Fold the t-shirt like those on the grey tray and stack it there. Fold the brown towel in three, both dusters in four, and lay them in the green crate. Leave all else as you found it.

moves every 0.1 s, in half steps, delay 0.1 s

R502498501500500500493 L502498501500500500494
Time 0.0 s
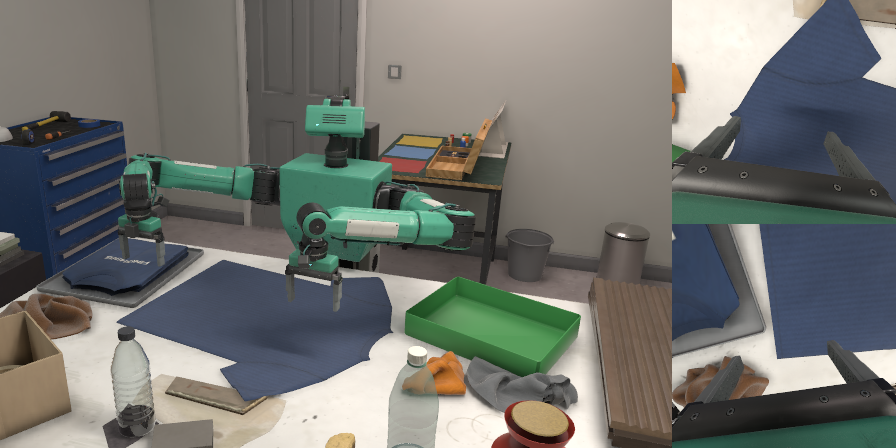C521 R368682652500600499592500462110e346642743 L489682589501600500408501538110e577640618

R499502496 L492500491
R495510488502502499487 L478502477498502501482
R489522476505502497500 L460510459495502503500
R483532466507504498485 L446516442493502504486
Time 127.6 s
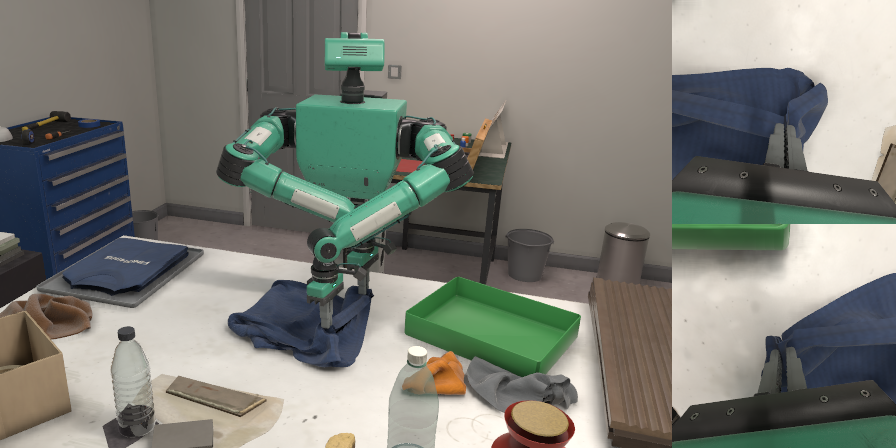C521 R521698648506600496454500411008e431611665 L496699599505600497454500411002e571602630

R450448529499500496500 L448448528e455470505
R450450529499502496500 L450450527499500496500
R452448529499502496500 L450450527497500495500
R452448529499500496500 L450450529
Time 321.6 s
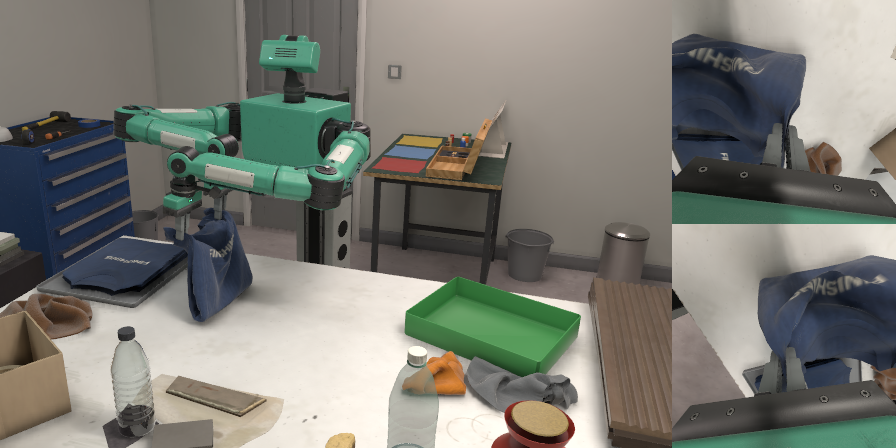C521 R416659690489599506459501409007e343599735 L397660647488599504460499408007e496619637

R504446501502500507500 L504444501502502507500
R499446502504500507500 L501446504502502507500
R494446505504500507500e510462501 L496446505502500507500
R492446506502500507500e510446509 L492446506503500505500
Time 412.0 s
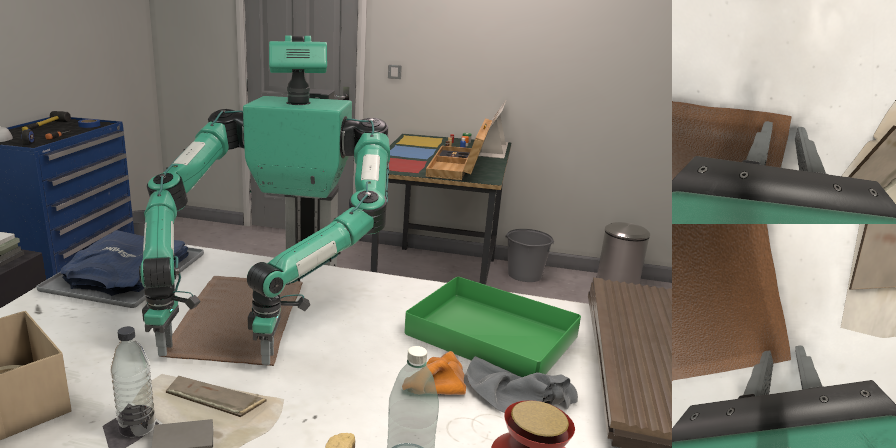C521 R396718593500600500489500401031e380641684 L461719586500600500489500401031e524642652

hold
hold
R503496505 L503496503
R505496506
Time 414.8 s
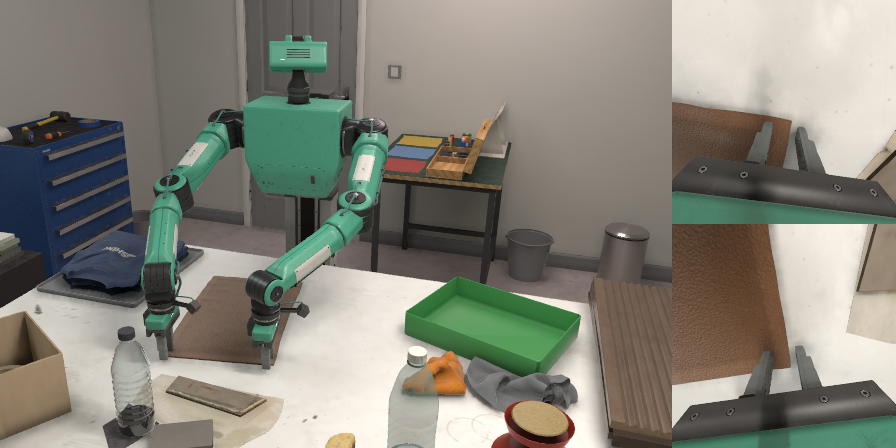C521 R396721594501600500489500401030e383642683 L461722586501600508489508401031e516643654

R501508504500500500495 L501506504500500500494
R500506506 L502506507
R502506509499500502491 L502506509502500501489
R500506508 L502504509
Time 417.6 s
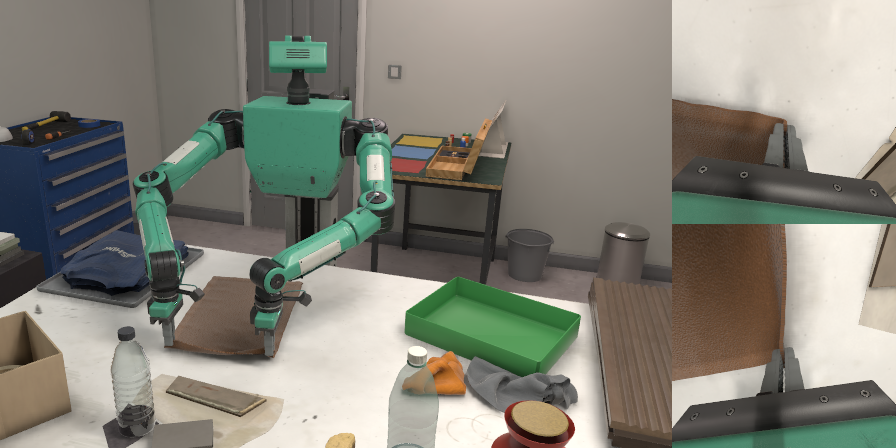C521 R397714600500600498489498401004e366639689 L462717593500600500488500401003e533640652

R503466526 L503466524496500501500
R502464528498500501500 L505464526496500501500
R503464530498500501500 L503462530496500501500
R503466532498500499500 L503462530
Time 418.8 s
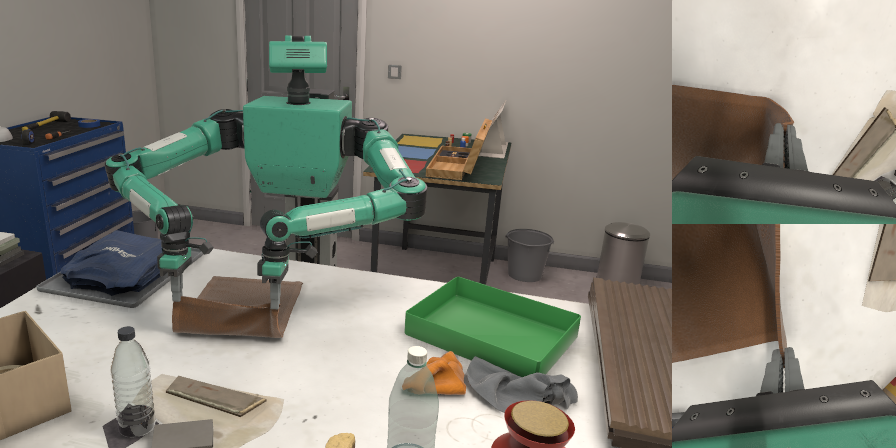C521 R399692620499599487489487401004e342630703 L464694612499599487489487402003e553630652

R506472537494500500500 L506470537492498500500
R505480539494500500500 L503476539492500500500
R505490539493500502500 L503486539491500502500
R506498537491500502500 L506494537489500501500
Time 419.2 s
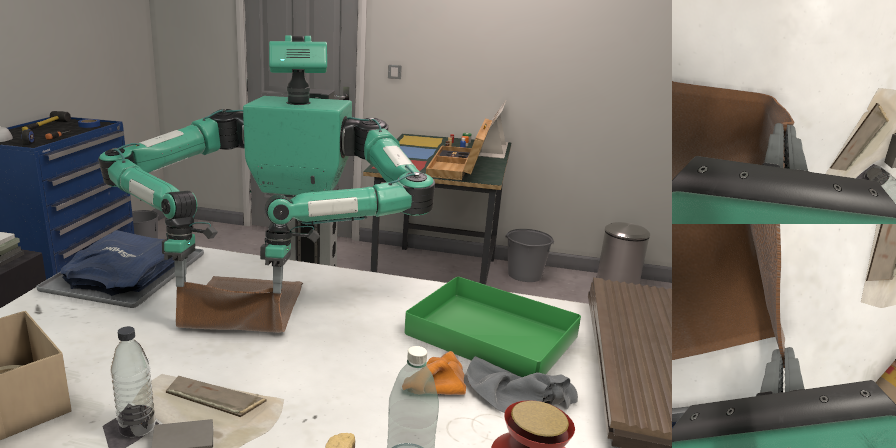C521 R400687628499598482489482402004e337628708 L465688620498598480489480403003e557628653

R506508537489500501500 L506506537487500502500
R503518539489500501500 L505514539487500502500
R505526539489500501500 L505522539485500502500
R505530539489500501500 L505530539485500502500
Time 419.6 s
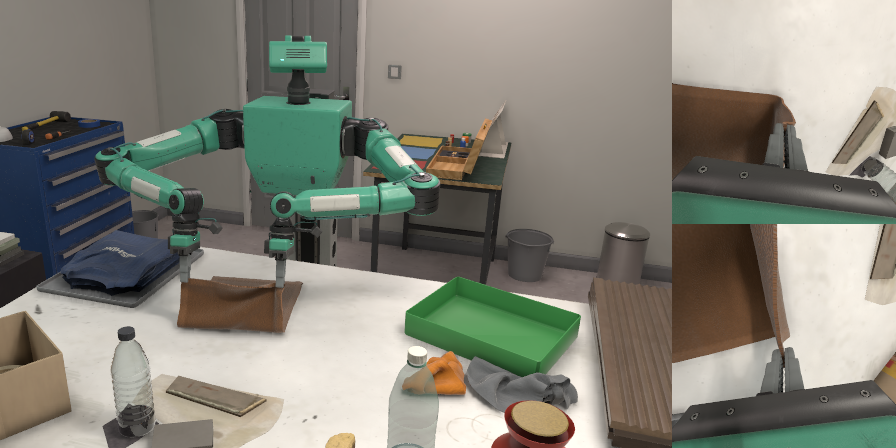C521 R401690636498597474489474404004e332630714 L466690628497596471489471405003e561630654

R506532537489500501500 L505532539485500502500
R506532535489500501500 L506534537485500502500
R504532535489500501500 L504534535487500502500
R504532535489500501500 L504532535487500500500
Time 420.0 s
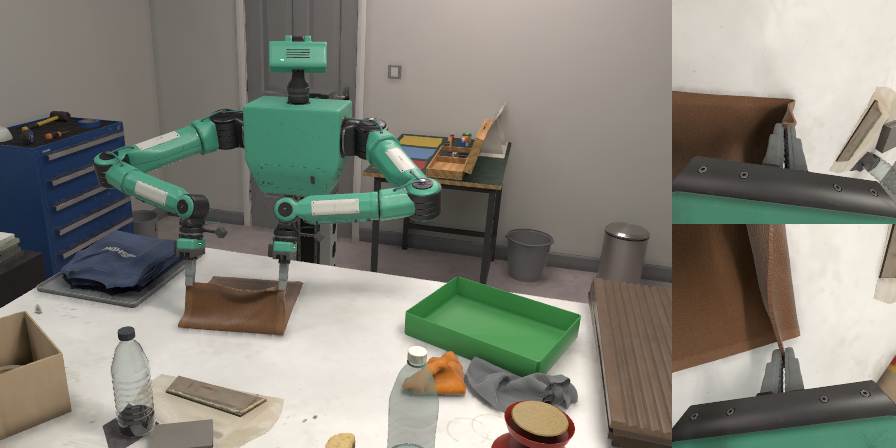C521 R402698645497594465490465407004e329635719 L467698637495591459490459409003e562635656

R505530533491500502500 L505530533487500500500
R503528530491500502500 L503528530489500501500
R504530528493500502500 L503530530491500502500
R504530528494500500500 L504530528489500501500
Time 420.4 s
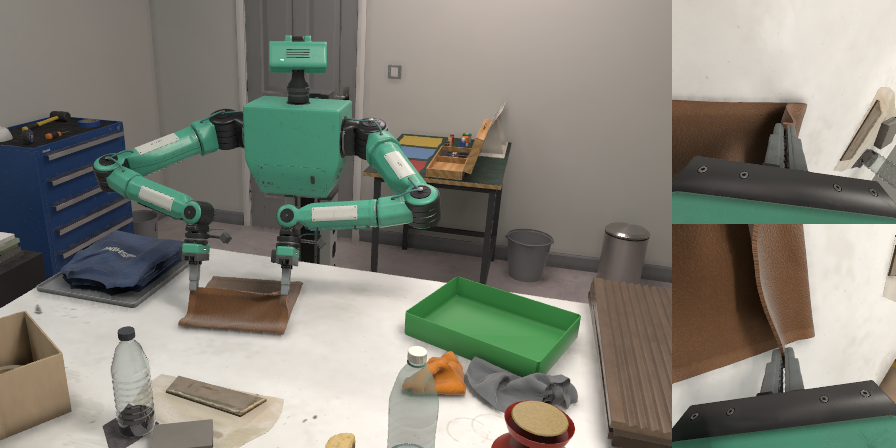C521 R403704651496591459490459409004e327639723 L468704643494588453490452413003e561641657

R503528524494500500500 L505528526489500501500
R502526521494500500500 L503526524491498502500
R502522520494500500500 L502524520494498500500
R502522520494500500500 L503522518494500500500
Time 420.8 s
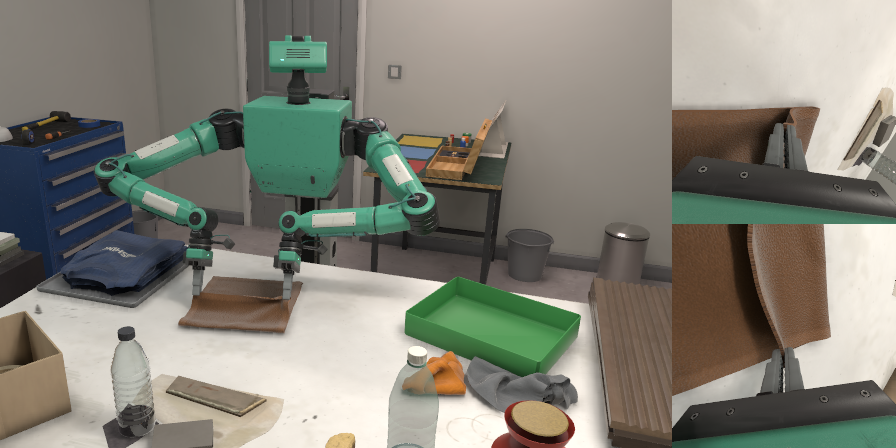C521 R403711655496589455490455411004e327643727 L468711649494584447491446416003e560646658

R504518516496500501500 L504518516494500500500e495512503
R502514513496500501500 L502516513496500501500e496506501
R502510509 L502512509496500501500
R502508507498500501500 L502508507
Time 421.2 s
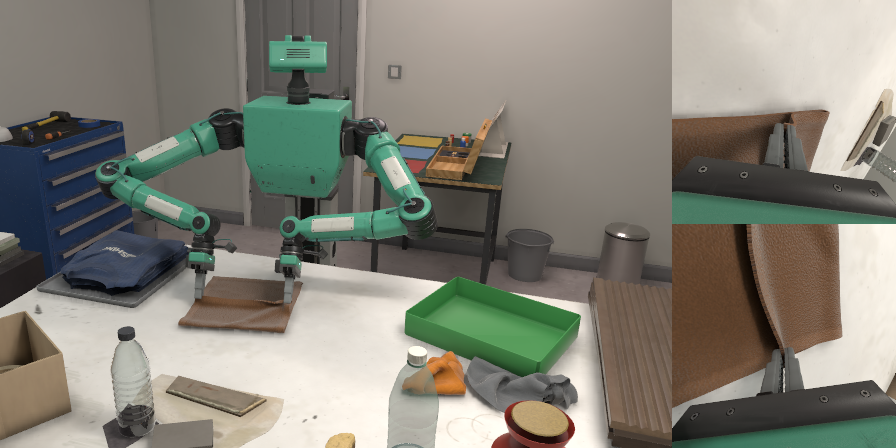C521 R404715659496588452490452413004e326646729 L469715651494582444491443418003e559648659

R503504505
hold
hold
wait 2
R501498498
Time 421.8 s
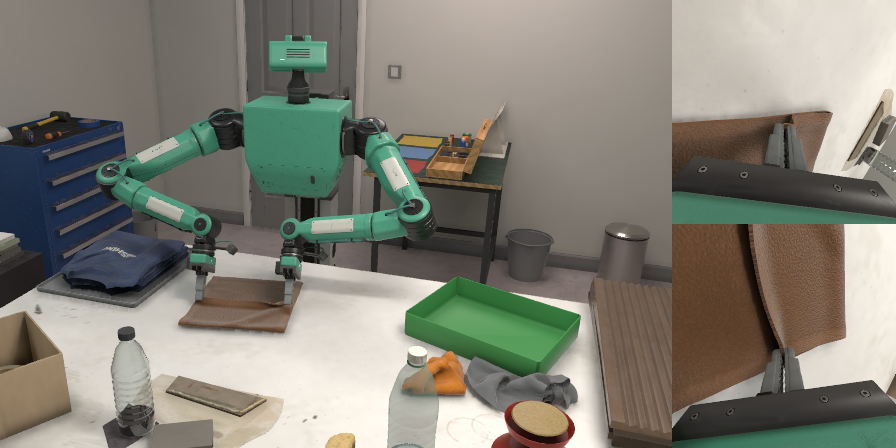C521 R404716659495587451490451413004e327646729 L469716652494582443491443419003e559649659

hold
L502500501
hold
hold
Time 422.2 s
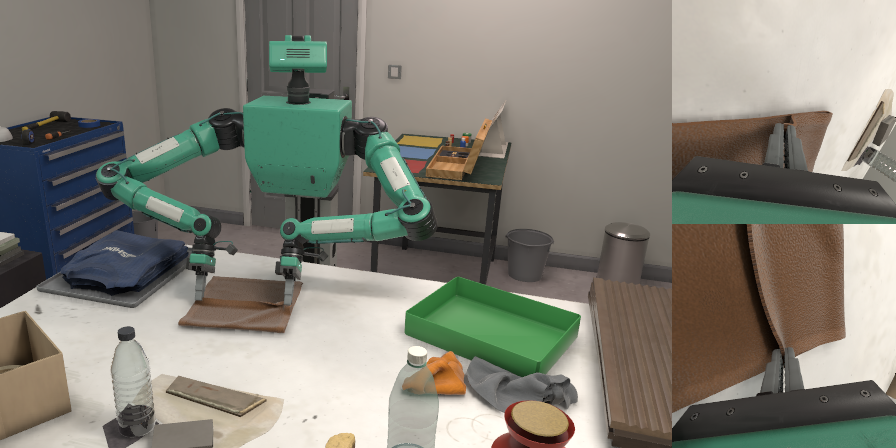C521 R404716659495587451490451413004e327646729 L469716652494582443491443419003e559649659

R503500505504500499500 L499502504
R503500509506500500508 L498506506500500500510
R503498511e500492494 L499504510500500500509
R502496513502500501512 L502496513500500500511
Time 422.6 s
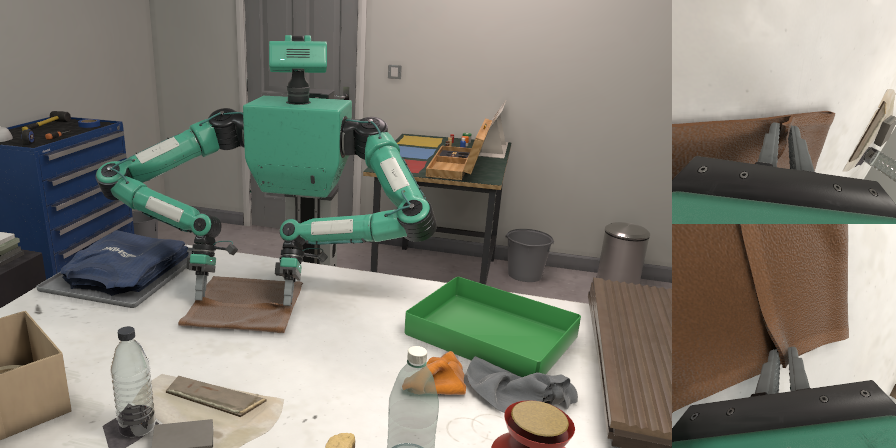C521 R404716660495589454490454412012e327645728 L468717653494582443491443418012e559650659

R502492515 L504492516
R502488520502500499506 L502490520502500501510
R503488526507500498500 L503488526508500500500
R503484530511500499500 L504484528513500498500
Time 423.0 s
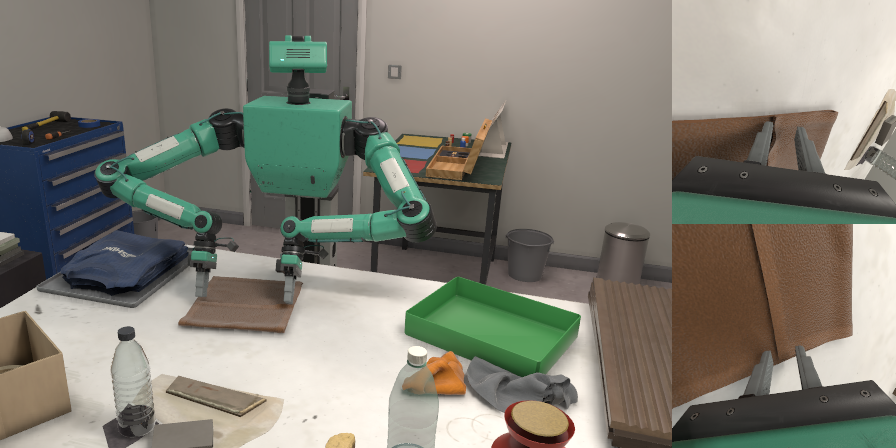C521 R404714664496590457490456411030e326644730 L469715657494584446491445417030e559650659

R505474531513500500500 L504476528515500498500
R505466531513500500500 L504468528517500499500
R506462537517500499500 L506464535521500498500
R505460545521500498500 L506462542526500497500
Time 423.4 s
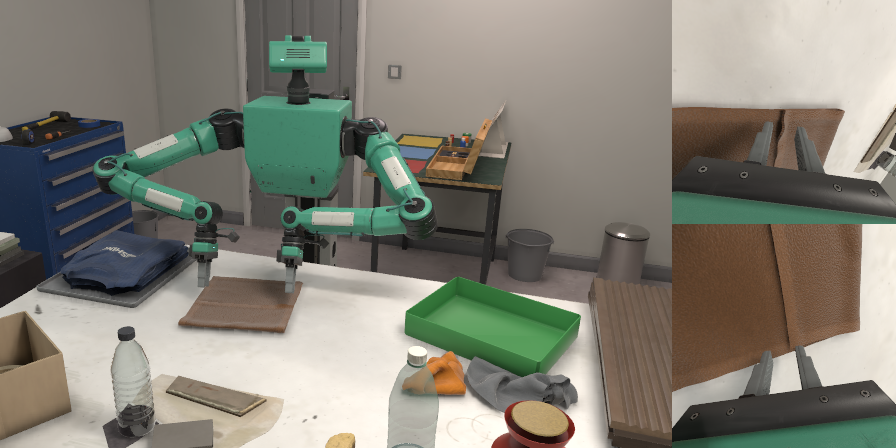C521 R405708671497594467490466406030e324640730 L470709664495590458490457410030e560647659

R507464552521500498500 L506464550526500495500
R508472557520500498500 L508470557526500495500
R507480559518500497500 L506478562526500497500
R507484554515500498500 L507482559521500498500
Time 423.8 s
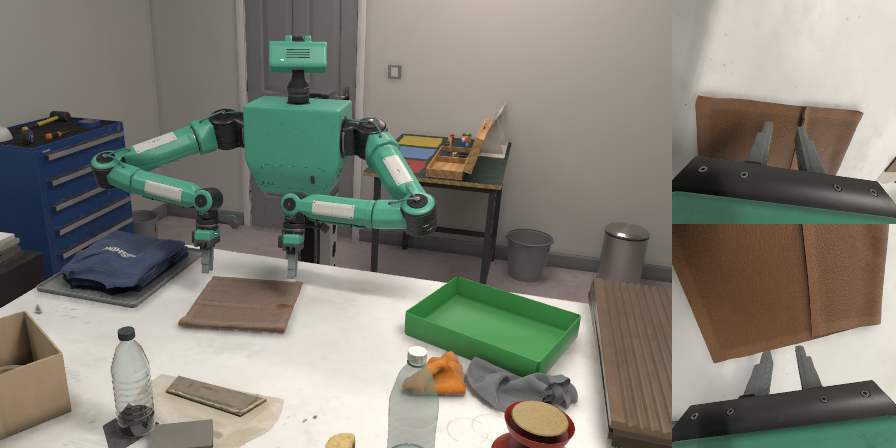C521 R407702683499598481489481402030e322637731 L471702675498597477489476403030e560645658

R504490535 L506490537513500500500e501496498
L502496513
R501500502502500501500
hold
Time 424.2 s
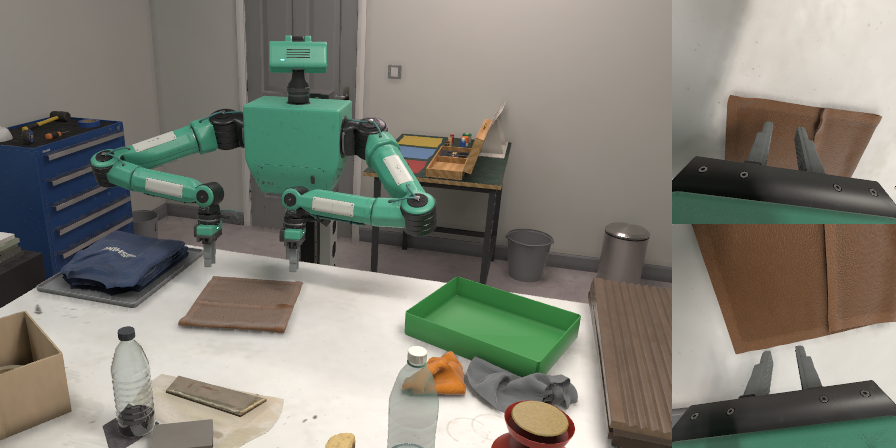C521 R407701687499599485489485402030e322637732 L472701680498598482489482402030e560645658

hold
R501498525e496494507 L503502526504500499500
R502500551502500499500 L503508551507500498500
R502508561504502499500 L502514561506500500500
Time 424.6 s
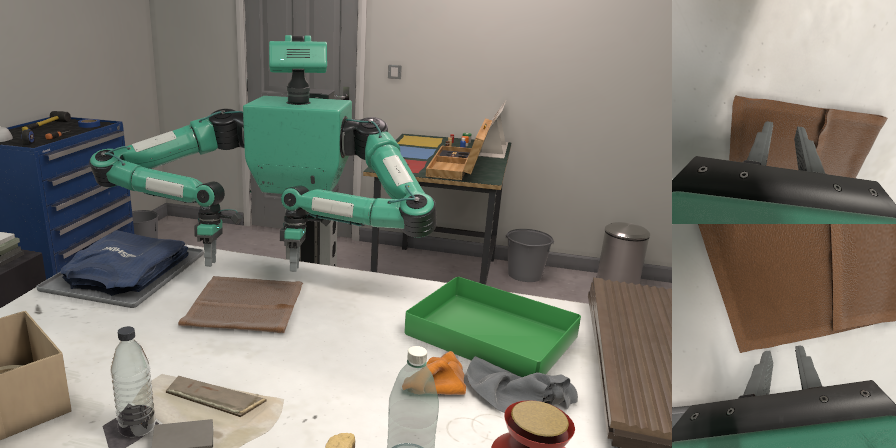C521 R407701693499599486489486402030e321636734 L472702685499599485489485402030e558647658

R503518559506500500500 L504520557508500500500
R502524551506500500500 L505526547509500498500
R503528539 L504528537509500498500
R505532526504500501500 L503532524506500500500
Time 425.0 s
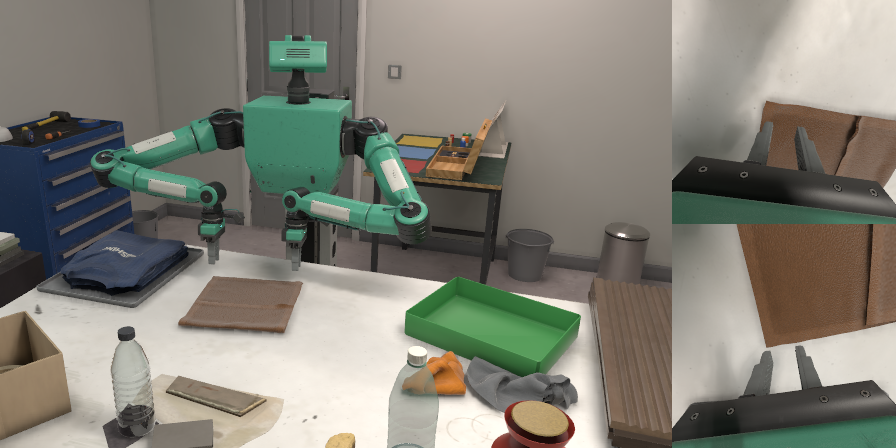C521 R407706704499599490489490401030e320640738 L473707696499600491489491401030e556653660

R504534514 L504536514
R504538507 L506538508502500501500
R505540506 L503538505
R503532505 L501532504
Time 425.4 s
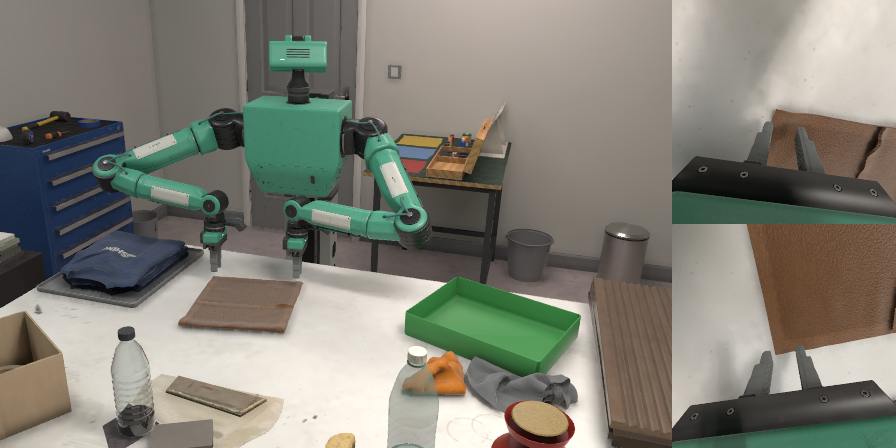C521 R408715706499600491489491401030e321644739 L473716698499600493489493401030e557658662

R501522502 L501522502
R499512502 L501510502
hold
L502500501
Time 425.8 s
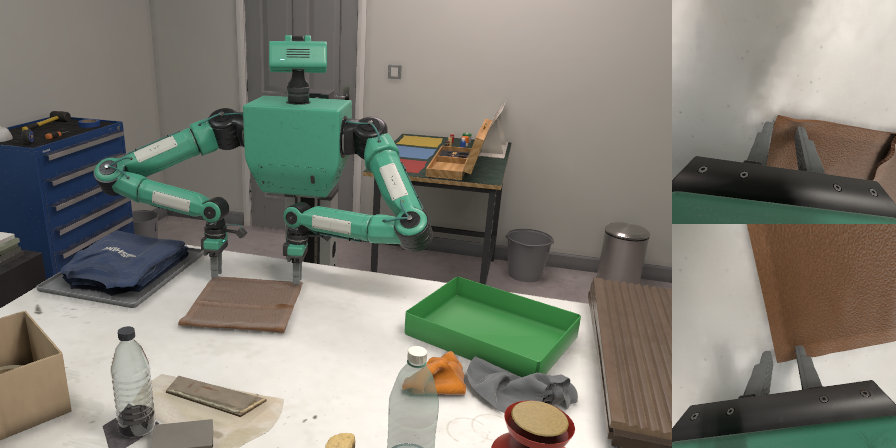C521 R408718706499600491489491401030e321646739 L473719698499600493489493401030e558659663

R502498501
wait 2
L501500504
R501502502 L502502507
R501504502 L502502507
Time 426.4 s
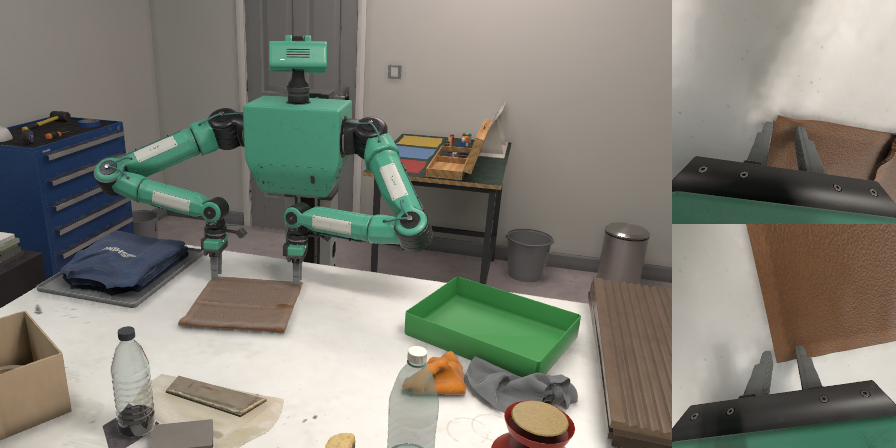C521 R408718706499600491489491401030e322646739 L473720699499600493489493401030e558659664

R501504502 L503504505
R501504502 L501504502
R502504501 L502504501
R502504501 L500504500
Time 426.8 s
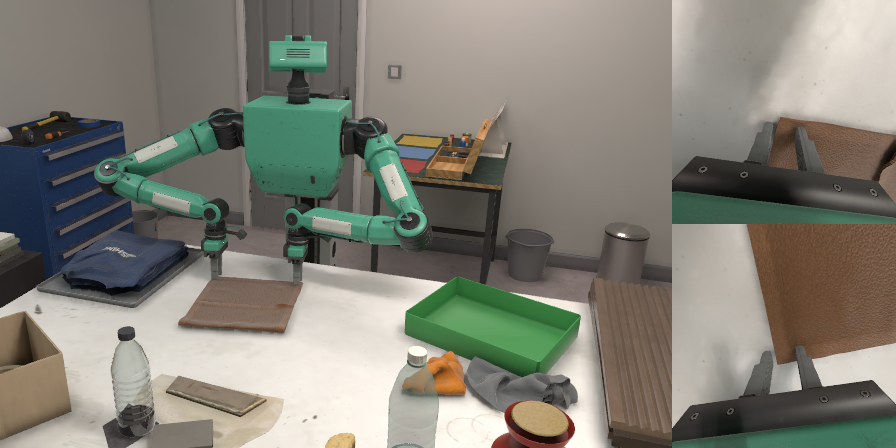C521 R408720706499600491489491401030e322647739 L473721699499600493489493401030e558660664

R501504502 L500504500
R501504502 L502504501
R502504501 L502504501
R502504499501500498494 L500504500500500500495
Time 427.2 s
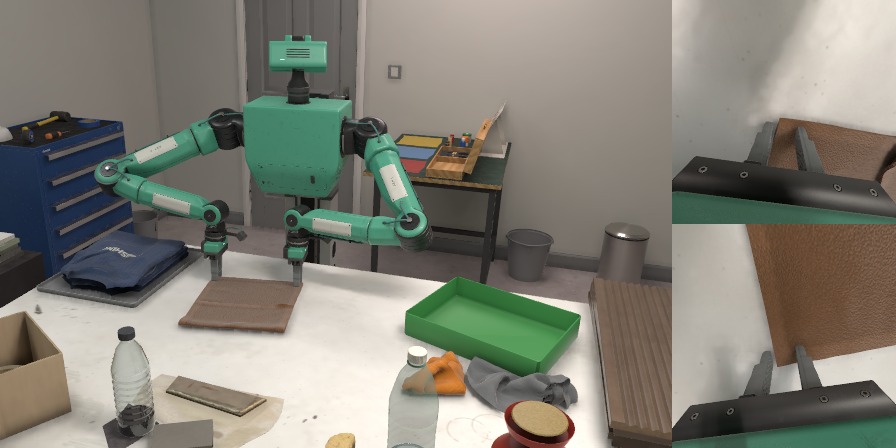C521 R408721706499600491489491401030e322647739 L473722699499600493489493401030e558660664

R501504498 L501504498
R499504496500500500494 L501504496500500500495
R499504496 L501504496
R499504498500500500495 L501504496500500500494
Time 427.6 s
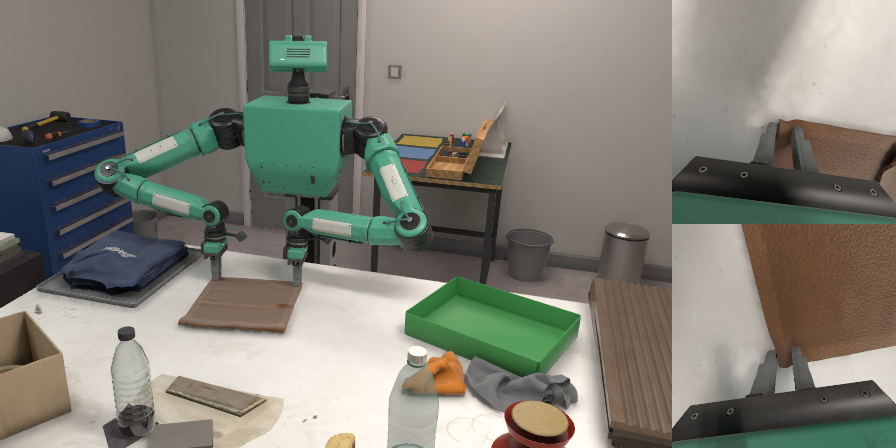C521 R408721705500600491489491401020e322647739 L473722698499600493489493401021e558660664

R499504496 L502504494
R499504498502500501495 L501504496501500498495
R499504496 L501504496
R499504496502500501497 L501504496500500500497
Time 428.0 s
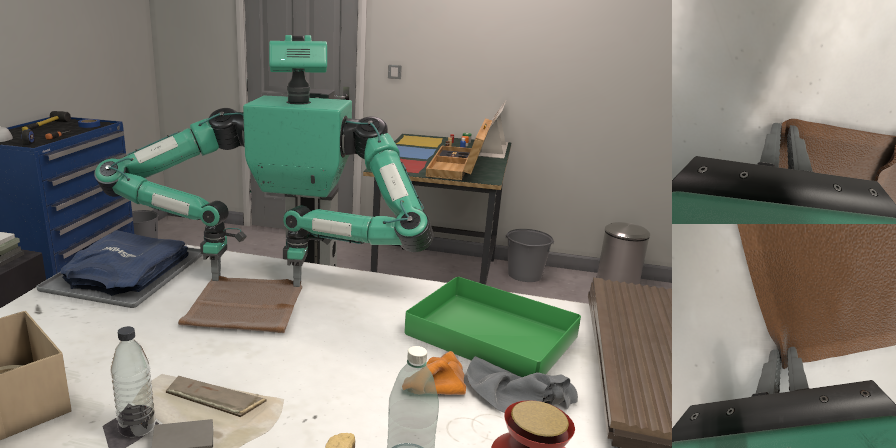C521 R408721704500600491489491401010e322647739 L473722697500600493489493401010e558660664

R499504496 L500502494
R499504498499500502495
R499504496 L501504496
L501504496
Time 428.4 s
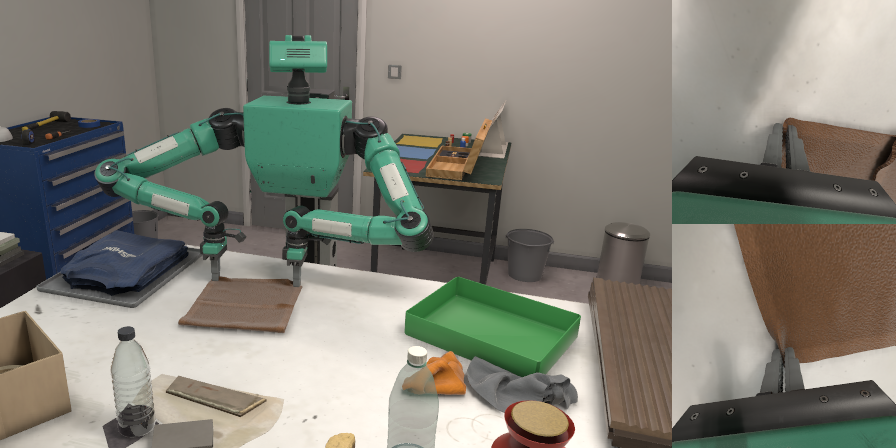C521 R408721703499600491489491401004e322647738 L473722696499600492489492401006e558659664

hold
hold
R500504500
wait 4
R501500498 L502500499502500501500
R499494498502500499500 L501494496
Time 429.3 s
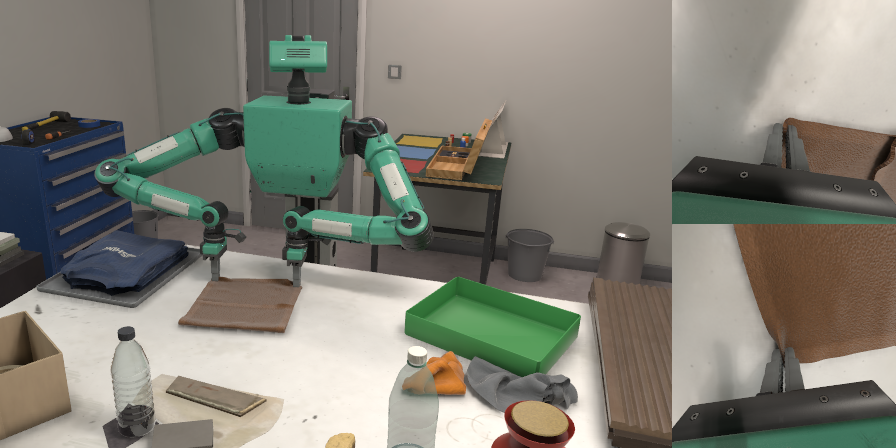C521 R408721703499600491489491401005e322647738 L473722696499600493489493401006e559659664

R499488496504500499500 L502488494502500499500
R500480494504500501500 L500482494502500499500
R501474490504500499500 L498478491504500499495
R502472488504500499500 L500472487504500499500
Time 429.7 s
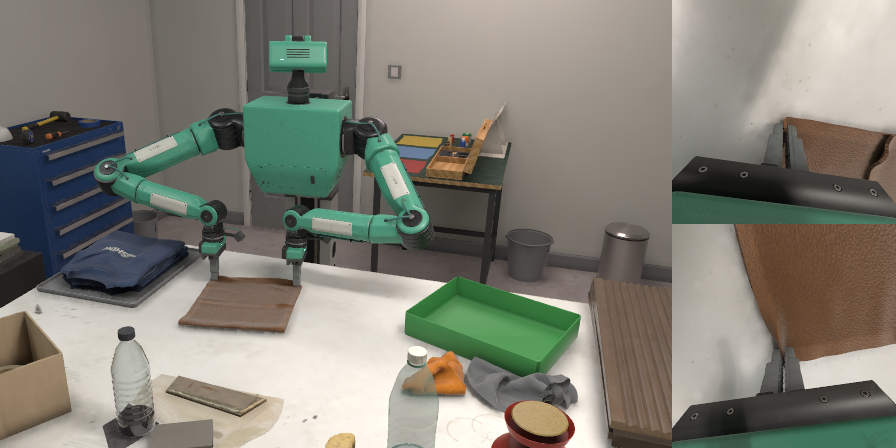C521 R407717701500600494489494401005e322645737 L473718694500600495489495401003e559657663

R500470485504500499500 L501470484504500501500
R499468483 L499468483504500501500
R498466479504500501500 L498468479504500499500
R499466477504500501500 L499466475504500499500
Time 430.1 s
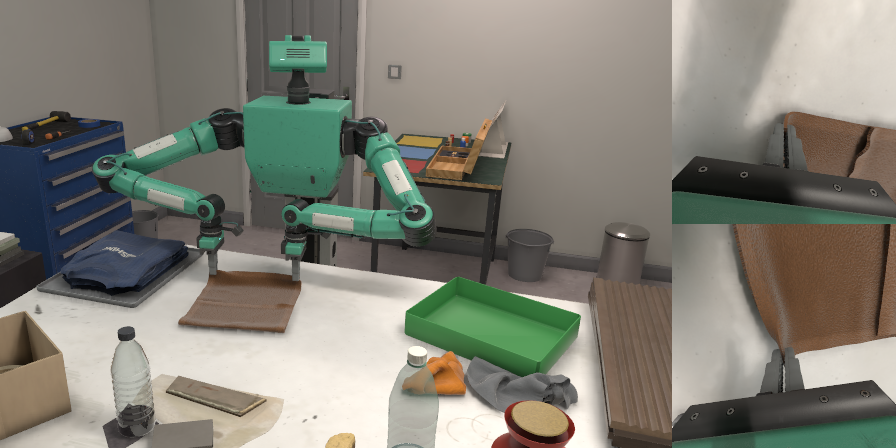C521 R407711697500600497489497401004e322641734 L472712690500600498489498401003e560652661

R498466472504500499500 L500466473504500499500
R498464472504500499500 L498464472504500499500
R498464472 L498466472504500499500
R497466470504500501500 L498466470504500499500
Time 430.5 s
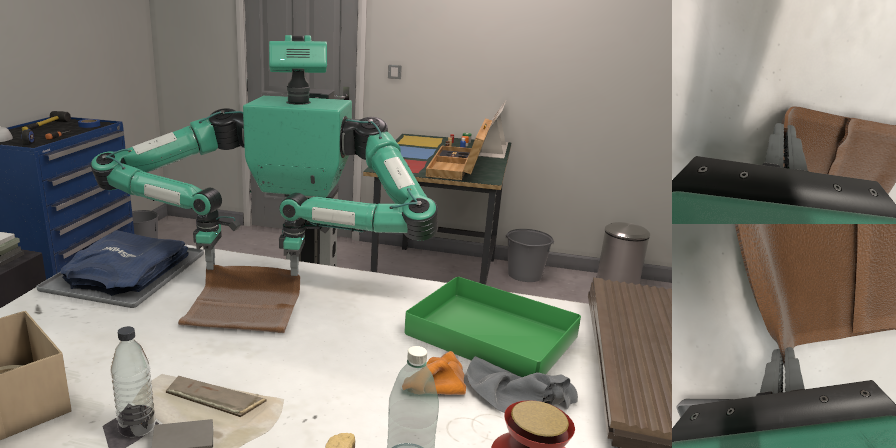C521 R406703691501600500489500401004e323638731 L471705683500600502489502401003e561647659

R498466470504500499500 L498466470506500500500
R499466468504500499500 L497466470506500500500
R497466470506500500500 L497466470506500500500
R497462468506500500500 L497464470509500498500
